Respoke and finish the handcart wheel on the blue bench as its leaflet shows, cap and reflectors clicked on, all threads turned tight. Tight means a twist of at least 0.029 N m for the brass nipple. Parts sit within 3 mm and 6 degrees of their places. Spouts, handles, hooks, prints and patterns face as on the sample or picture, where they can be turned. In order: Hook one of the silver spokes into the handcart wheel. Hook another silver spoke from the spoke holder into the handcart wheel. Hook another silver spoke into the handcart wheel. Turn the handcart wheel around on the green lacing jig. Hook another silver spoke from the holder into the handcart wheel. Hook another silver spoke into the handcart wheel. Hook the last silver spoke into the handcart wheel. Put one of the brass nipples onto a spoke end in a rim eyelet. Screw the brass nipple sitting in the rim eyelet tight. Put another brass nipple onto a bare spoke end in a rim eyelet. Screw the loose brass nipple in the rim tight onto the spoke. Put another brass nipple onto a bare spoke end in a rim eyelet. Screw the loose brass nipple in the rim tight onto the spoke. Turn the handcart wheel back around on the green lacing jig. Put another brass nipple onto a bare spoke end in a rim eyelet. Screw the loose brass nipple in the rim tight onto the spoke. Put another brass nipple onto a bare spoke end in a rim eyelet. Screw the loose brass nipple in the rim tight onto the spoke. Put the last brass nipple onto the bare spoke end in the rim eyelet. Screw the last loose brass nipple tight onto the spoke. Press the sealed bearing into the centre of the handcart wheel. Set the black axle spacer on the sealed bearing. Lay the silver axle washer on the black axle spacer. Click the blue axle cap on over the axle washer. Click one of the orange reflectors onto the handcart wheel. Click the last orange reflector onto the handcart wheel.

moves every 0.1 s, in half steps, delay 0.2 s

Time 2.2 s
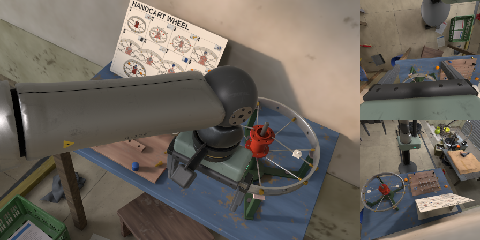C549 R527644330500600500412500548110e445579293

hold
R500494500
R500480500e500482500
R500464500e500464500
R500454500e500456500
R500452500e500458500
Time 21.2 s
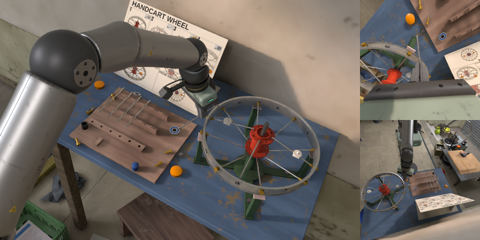C549 R540692419526596509449506586001e469597355

R577490444512524489500
R562508455510518490500
R544522469508512494500
R524526481503508497500
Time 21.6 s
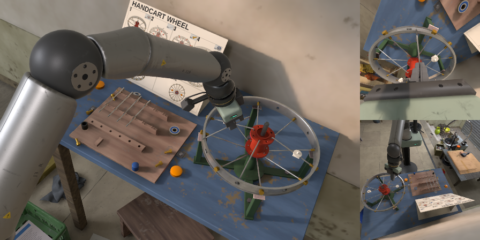C549 R558688406537592511468501595001e472593349

R509524492501504498500
R503516500
R500508500
hold
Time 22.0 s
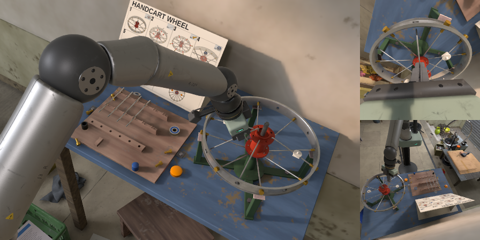C549 R562693402540591512473500596001e475595349

hold
hold
R494502501
R490502500499500502500
R491504498499500504500
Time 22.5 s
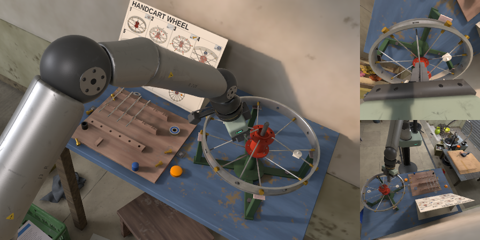C549 R562694402540591512473500596001e475595349

R491506498499498504500
R494508498498500506500
R496508499496500507500
R498510499497500510500
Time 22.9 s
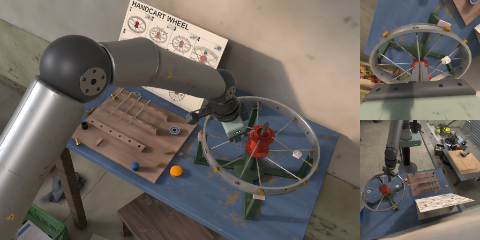C549 R560695402538592511472500596001e475595349

R498508499498500512500
R500510500498500512500
R500510500497500510500
hold
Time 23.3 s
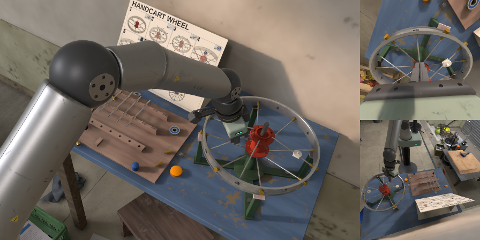C549 R560697402531595510472499596001e478597349

hold
R500500500
hold
R500500500500500500513
hold
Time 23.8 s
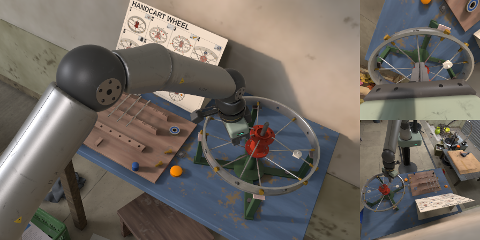C549 R560698402527596508472499596001e480599349

hold
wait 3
R498494499
R494488501
R483478504499496502500
